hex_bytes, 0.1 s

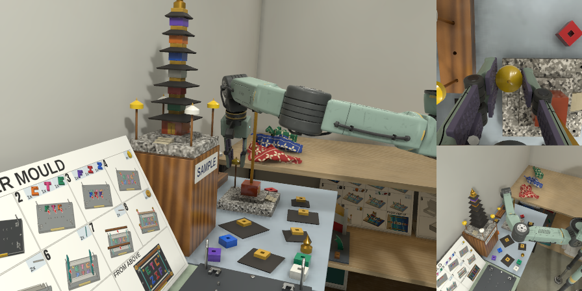R 73 311 1236, 7 97 24, 96 0 -29, 28. Base. Camera 427, 1 21 98, 100 -5 0

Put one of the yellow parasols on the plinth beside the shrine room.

7F9800818800800800D28800800800
